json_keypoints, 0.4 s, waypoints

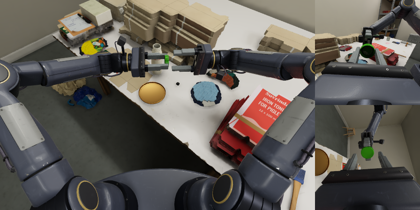R 519 -89 1019, 0 100 0, 1 0 100, 65. L 519 -47 1020, 0 -100 0, -100 0 0, 44. Camera 44 -3 1461, 54 -2 -84, -4 -100 0
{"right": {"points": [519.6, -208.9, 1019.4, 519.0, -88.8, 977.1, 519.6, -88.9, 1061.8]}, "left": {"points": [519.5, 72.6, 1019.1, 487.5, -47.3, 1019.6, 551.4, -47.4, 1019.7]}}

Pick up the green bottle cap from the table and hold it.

{"right": {"points": [519.8, -181.3, 1018.7, 519.6, -61.3, 979.5, 519.6, -61.3, 1057.9]}, "left": {"points": [519.5, 72.7, 1019.2, 490.4, -47.3, 1019.6, 548.4, -47.3, 1019.8]}}
